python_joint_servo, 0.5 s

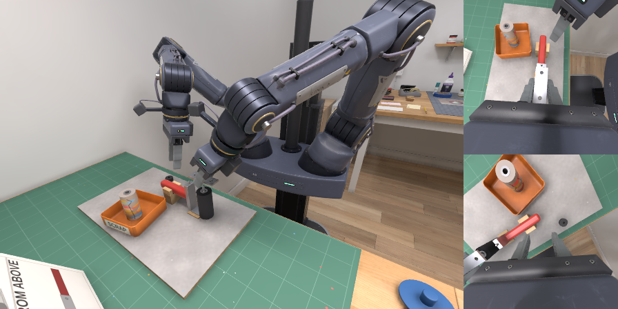R joints 39 33 71 105 -59 80 -99, 448 -204 112, 15 -10 -98, -53 -85 1, 44. L joints -14 40 13 82 8 56 105, 499 -59 125, -4 -57 -82, -100 7 0, 25. Torso joints 405. Base. Camera 814 218 396, -76 -47 -45, -51 86 -4
right.servo_j([0.679, 0.577, 1.233, 1.835, -1.035, 1.392, -1.722])
right.gripper.move(0.044)
left.servo_j([-0.242, 0.694, 0.219, 1.431, 0.134, 0.971, 1.838])
left.gripper.move(0.025)
torso.move(0.405)
base.move(0.000, 0.000, 0.000)

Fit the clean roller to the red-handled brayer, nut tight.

right.servo_j([0.969, 0.621, 1.275, 1.835, -0.958, 1.366, -2.024])
left.servo_j([-0.289, 0.745, 0.216, 1.424, 0.131, 0.913, 1.871])
left.gripper.move(0.000)
